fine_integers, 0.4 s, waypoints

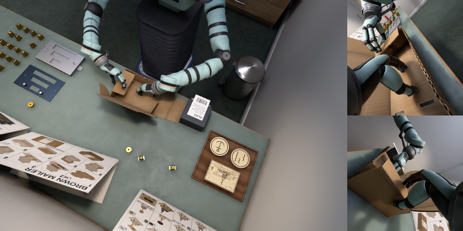R 618 45 71, 35 41 -84, 1 89 45, 48, tips 12 10 105, 17 70 106, 4 70 105. L 570 171 14, 1 -1 -100, -29 96 -1, 53, tips 12 -6 104, 17 -72 105, 3 -70 105. Base. Camera 977 441 1022, -34 -9 -93, -46 88 8
61815,4474,7060,1359,27185,6372,4770,1190,987,10481,1732,7014,10589,360,7020,10525,56990,17099,1437,-4672,31010,-113,5282,1222,-563,10405,1734,-7204,10526,329,-7005,10478,0,0,0

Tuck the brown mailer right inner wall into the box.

62108,4650,6754,1362,27204,6414,3077,1265,1454,10469,1725,6778,10524,359,6912,10522,57197,17684,4279,-4473,30944,-101,0,1585,-4849,9217,1733,-4437,9937,333,-5276,10095,-2,1,1
